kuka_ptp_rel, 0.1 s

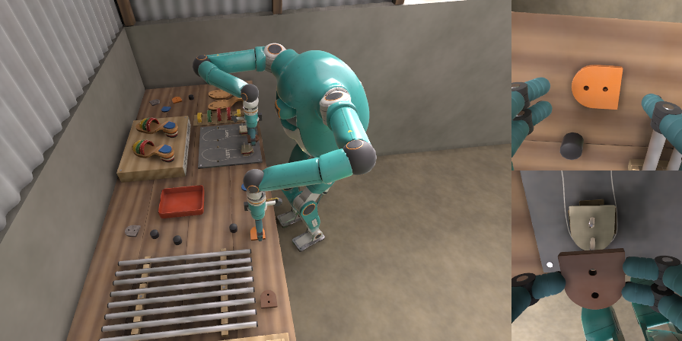R joints 108 43 -76 134 -91 88 45, 297 -36 82, 0 -1 -100, -35 -94 1, 44, tips 0 -34 131, 12 28 130, -12 27 130. L joints 105 92 -94 107 -82 70 105, 469 377 52, -1 -1 -100, 34 94 -1, 81, tips 0 49 146, 12 -48 146, -12 -48 146. Torso joints 403. Base. Camera 713 955 956, -28 -65 -71, -90 43 -4

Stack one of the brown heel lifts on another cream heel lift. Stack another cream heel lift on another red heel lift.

R: PTP_REL {A1 -0.36, A2 0.79, A3 0.11, A4 -0.25, A5 -0.16, A6 -0.22, A7 -0.85}
R: GRIP(29.2)
L: GRIP(80.3)
